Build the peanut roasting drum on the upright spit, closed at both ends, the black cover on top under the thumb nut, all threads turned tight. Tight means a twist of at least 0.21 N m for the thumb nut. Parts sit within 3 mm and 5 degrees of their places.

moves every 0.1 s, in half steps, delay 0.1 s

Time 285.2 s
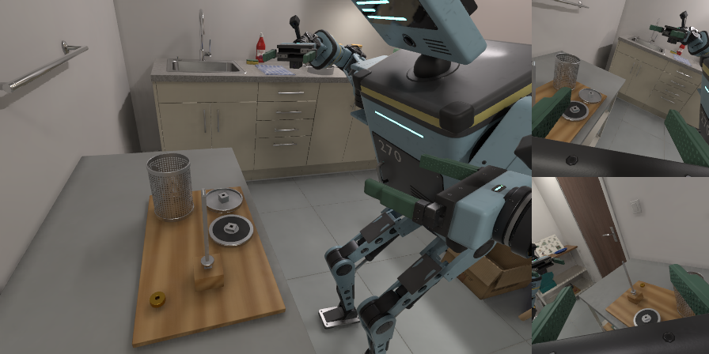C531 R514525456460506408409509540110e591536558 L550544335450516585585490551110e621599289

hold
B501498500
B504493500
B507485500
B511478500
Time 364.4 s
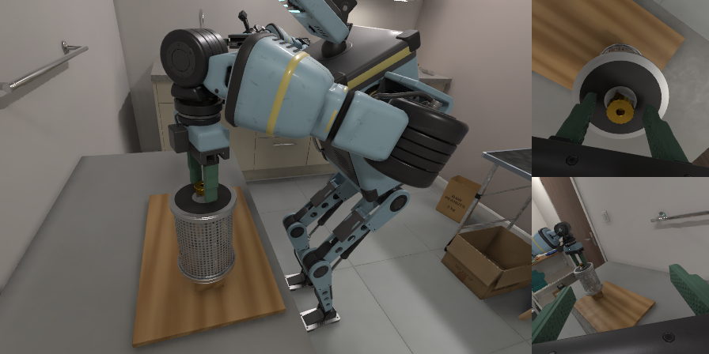C531 R471525509461506408409509540110e547537611 L477568350499600500555500417055e550532333

L514440508500486500500
L533440519500466500500
L559456531500442500500e539480490
L570472537500430500500e545484488
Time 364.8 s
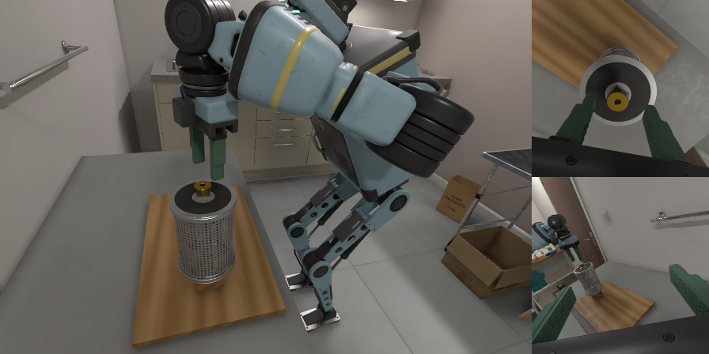C531 R470525509461506408409509540110e547537611 L480557352499600499566500424055e551528333

L566478534501434498500e540492489
L551484528501448498500e533494491
L535490520501464498500
L521494512501478498500
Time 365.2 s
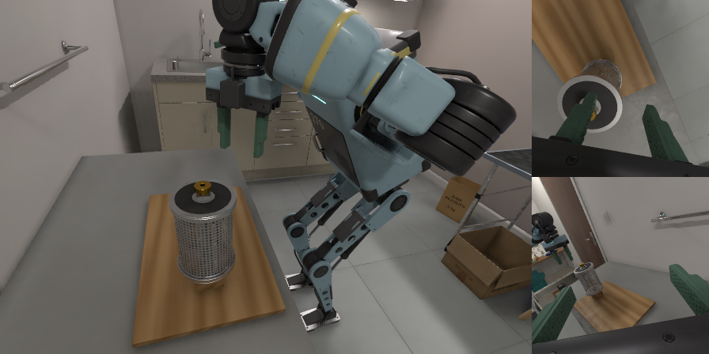C531 R471525509461506408409509540110e547537611 L494552360499600499592500462055e560525331

L511498505
L502500501500498500500
hold
L500500500
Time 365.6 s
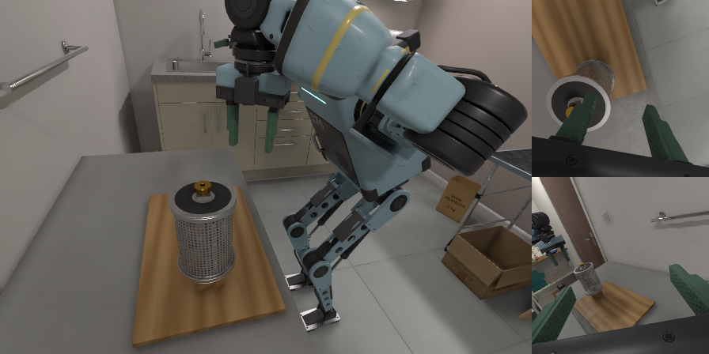C531 R471525509461506408409509540110e547537611 L497551361500600499596500472055e562525330

hold
hold
hold
hold
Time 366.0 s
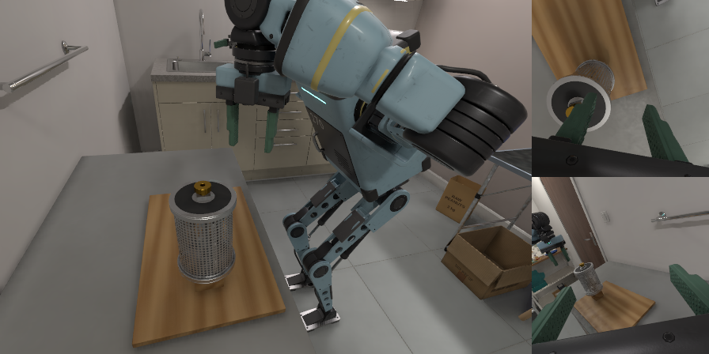C531 R471525509461506408409509540110e547537611 L497551361500600499596500471055e562525330

hold
hold
hold
hold
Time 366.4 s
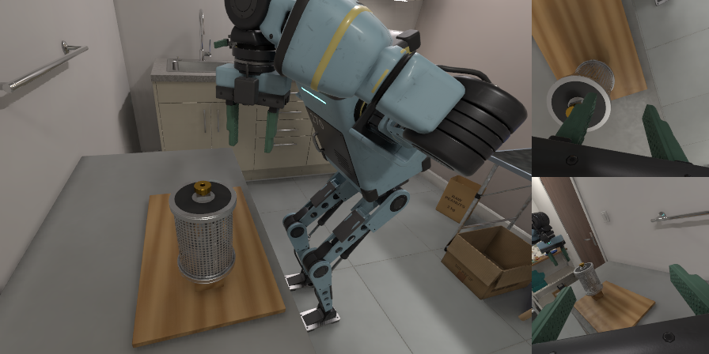C531 R471525509461506408409509540110e547537611 L497551361500600499596500471055e562525330

done
